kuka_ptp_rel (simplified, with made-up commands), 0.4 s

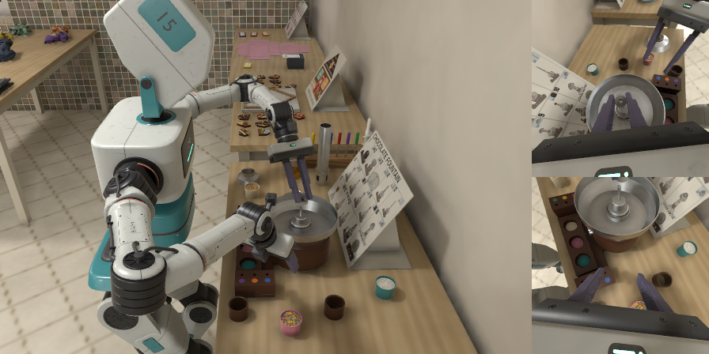R joints 113 75 -120 133 -88 51 -5, 387 -190 131, 25 43 -87, 87 -50 0, 78. L joints 92 42 -85 115 -91 55 6, 463 -1 210, 24 -59 -77, -93 -37 -1, 26. Torso joints 330. Base. Camera 336 -1056 910, 1 86 -51, 100 -2 0

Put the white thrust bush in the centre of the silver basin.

L: PTP_REL {A1 -1.87, A2 0.14, A3 -1.04, A4 0.69, A5 -1.91, A6 -1.24, A7 0.63}
L: GRIP(0.0)
